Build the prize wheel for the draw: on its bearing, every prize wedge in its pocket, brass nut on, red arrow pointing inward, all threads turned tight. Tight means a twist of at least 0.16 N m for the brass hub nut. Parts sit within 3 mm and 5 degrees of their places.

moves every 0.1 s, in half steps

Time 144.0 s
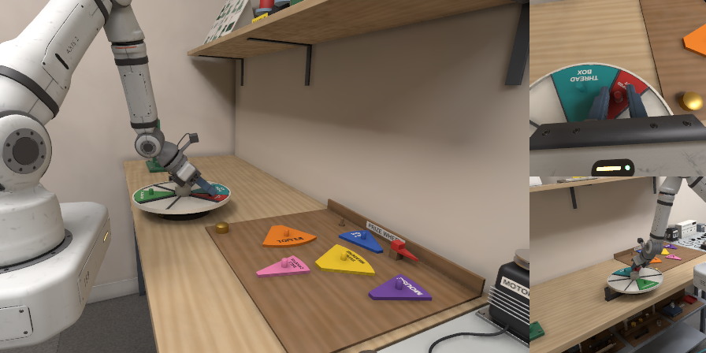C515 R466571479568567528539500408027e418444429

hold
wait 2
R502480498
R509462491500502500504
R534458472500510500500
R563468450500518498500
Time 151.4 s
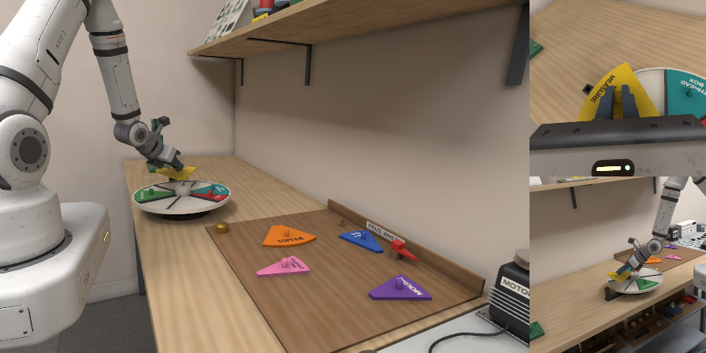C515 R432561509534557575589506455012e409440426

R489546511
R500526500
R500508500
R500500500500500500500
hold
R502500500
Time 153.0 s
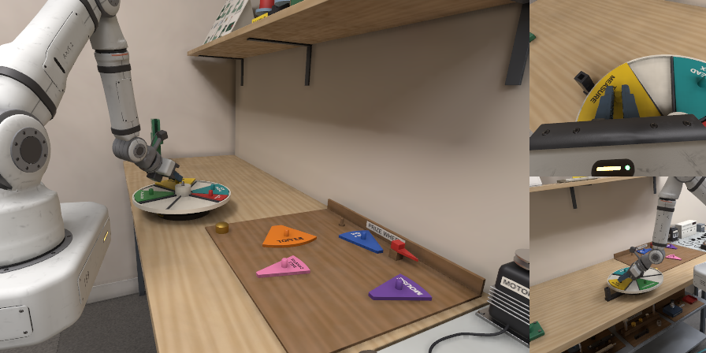C515 R432570507536557574589503455012e409447434

R498506500492500497500
R498506502492500497500
R498504502
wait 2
R500500500500500500514
hold
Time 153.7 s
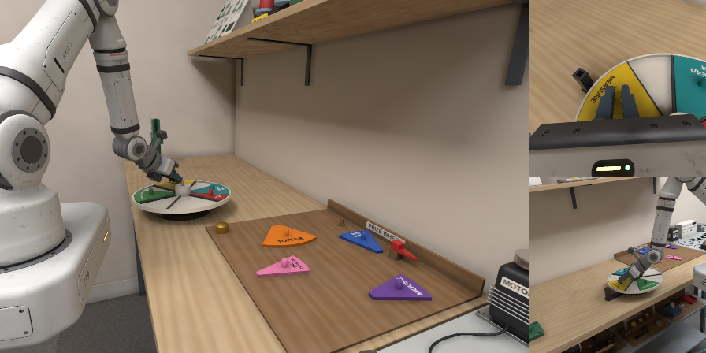C515 R432571508537560571589499455012e408447434

hold
hold
R500500500
hold
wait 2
R504480498
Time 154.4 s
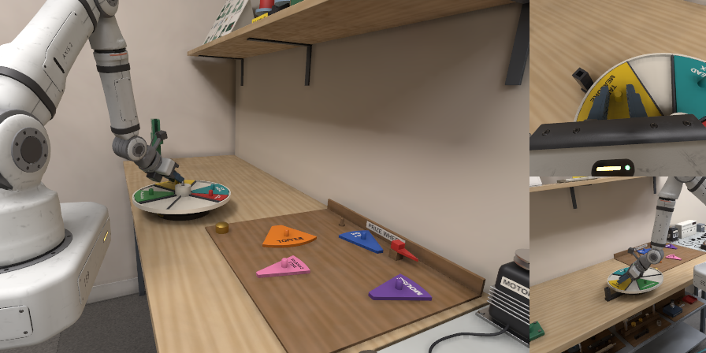C515 R432571508537560571589499455026e408447434

R512460493500502500504
R542456475500508500500
R577466459498514500500
R603482447498520502500
R612494442498522502500
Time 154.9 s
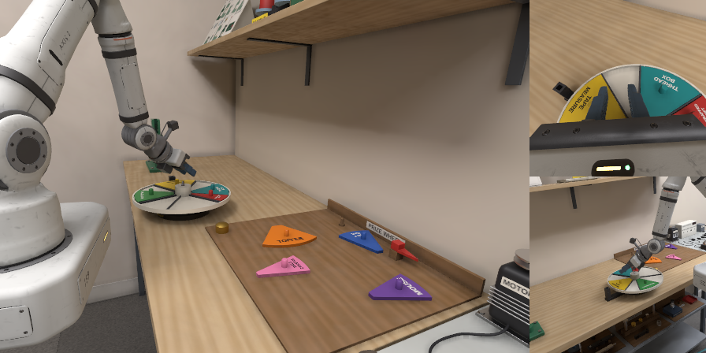C515 R446562500543560567585500447030e414440425

R614502440498524500500
R614506440498526500500
R614506438498526500500
R614508436498526502500
R614508438498528502500
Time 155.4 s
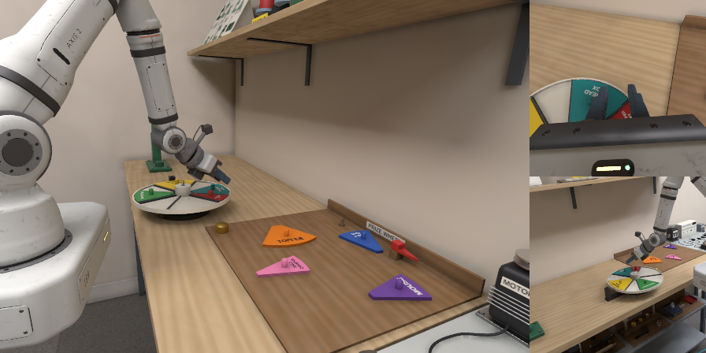C515 R477564484555562555571500429030e429440420

R612506438498528502500
R612506438498528500500
R614506436498530500500
R614506438498530502500
R612506438498528502500
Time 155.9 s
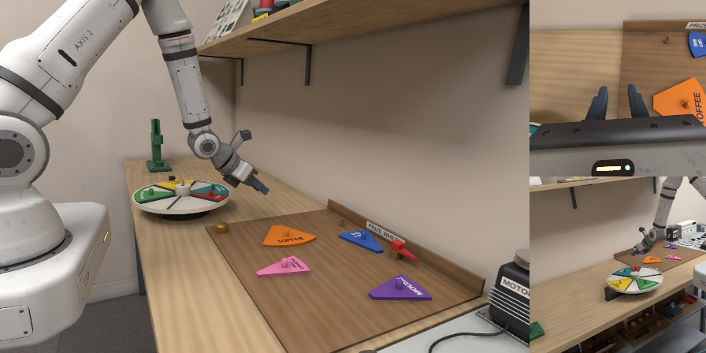C515 R507566467566564538550500413030e444442415

R612506438500528502500
R612506438500528502500
R610508438498526502500
R610508437498526500500
R610510438500524500500
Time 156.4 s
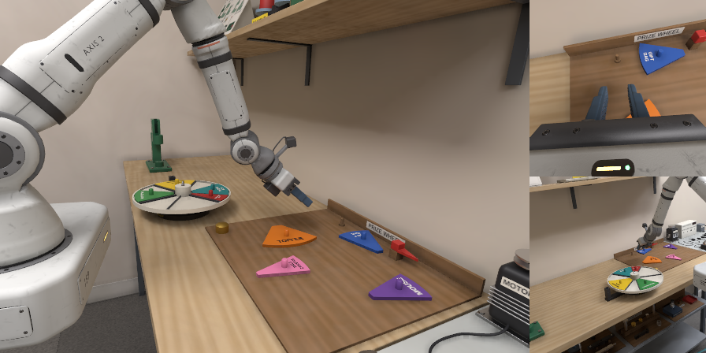C515 R536568450572566521528500404030e458448409

R608512439500522502500
R600512443500520502500
R589512450498518500500
R566508464498512500500
R543506477500508500500
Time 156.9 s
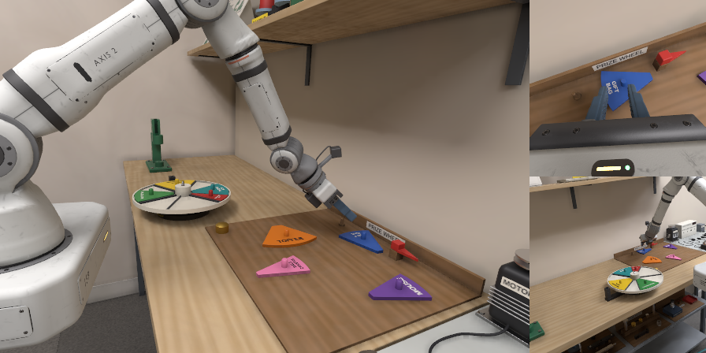C515 R561571436574567508511500401030e470456403

R521502489
hold
hold
hold
hold
R516516501
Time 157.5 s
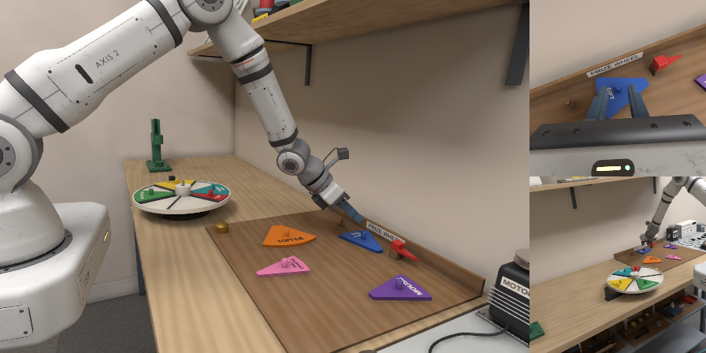C515 R564572435574567507509500400030e471457403

R530532502
R534544504
R528540504
R516532501
R508522499
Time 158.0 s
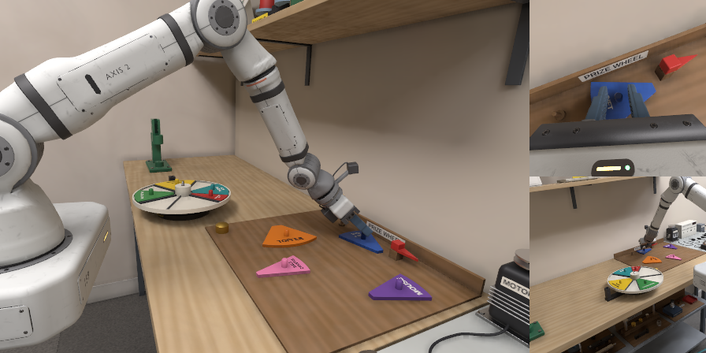C515 R571581435574567507509500400030e478466405

R502512500
hold
hold
R500498500500500500470
hold
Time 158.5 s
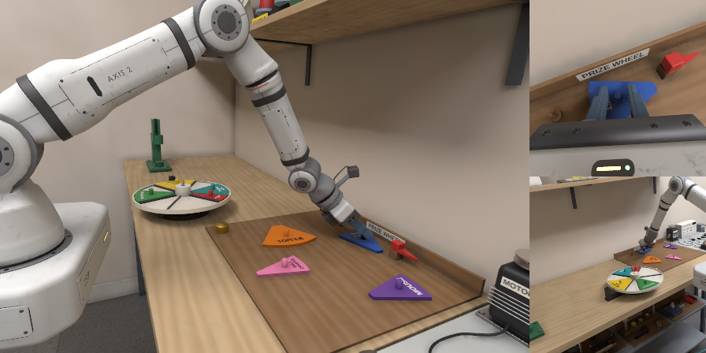C515 R571583435574567507510500400025e479468405

R500500500
hold
hold
hold
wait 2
R500478500
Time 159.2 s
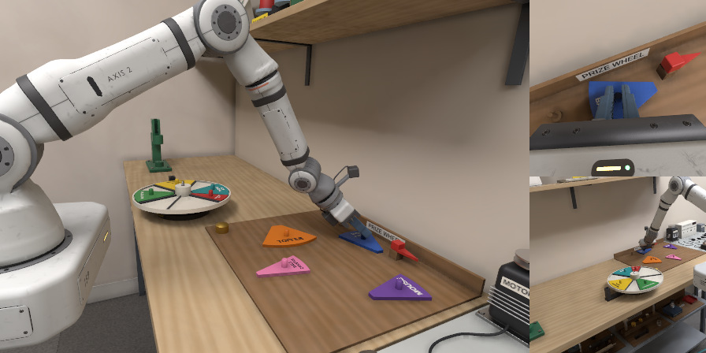C515 R571583435574567507509500400012e479468405

R498452500500498500500
R488420503496490502500
R470406506492480505500
R437412514489468509500
R401434521485458513500
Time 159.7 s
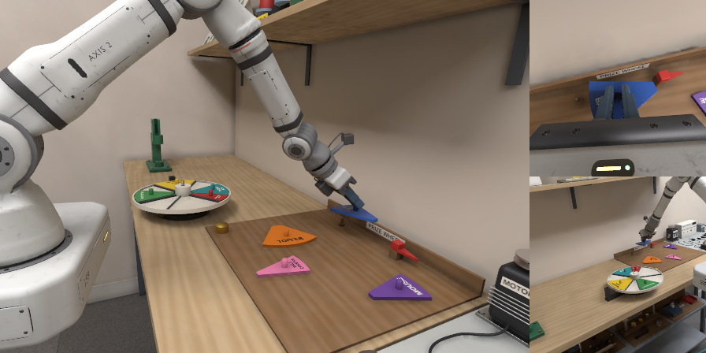C515 R562562438569571515527495404012e469452400

R379462526481452517500
R369486527479446521500
R366500527482442523500
R364504527485440521500
R362506527489436519500
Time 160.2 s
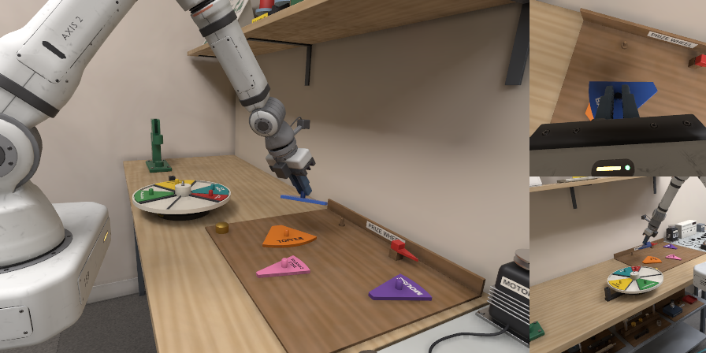C515 R528559445543585532572490431012e453437395

R362506527491434519500
R362504529497432516500
R360504527499432516500
R362502527503432514500
R361502525507430514500
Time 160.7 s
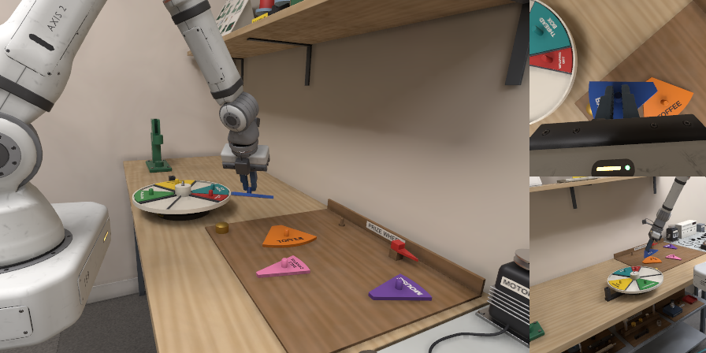C515 R491559453507589546599500485012e443432393

R361502525511430513500
R361500525515432513500
R361498525517434513500
R361498525519436515500
R361500523521438515500
